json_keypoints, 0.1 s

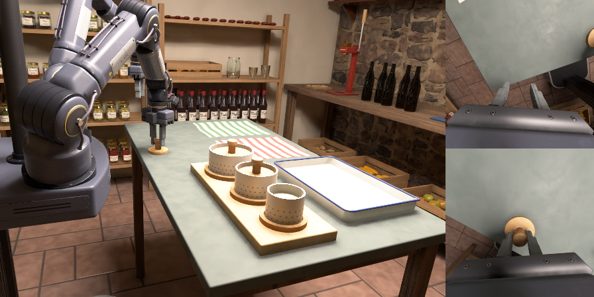R 366 213 40, 0 0 -100, 63 -78 0, 28. L 353 512 164, 0 0 -100, -43 -90 0, 44. Base. Camera 117 -999 417, 37 88 -31, 93 -37 5
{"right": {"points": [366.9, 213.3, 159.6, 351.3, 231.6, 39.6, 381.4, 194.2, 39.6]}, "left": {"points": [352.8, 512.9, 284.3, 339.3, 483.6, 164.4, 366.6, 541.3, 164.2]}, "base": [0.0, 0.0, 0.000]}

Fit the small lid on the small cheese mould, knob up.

{"right": {"points": [367.9, 211.2, 168.8, 361.2, 218.7, 48.8, 373.7, 203.1, 48.8]}}
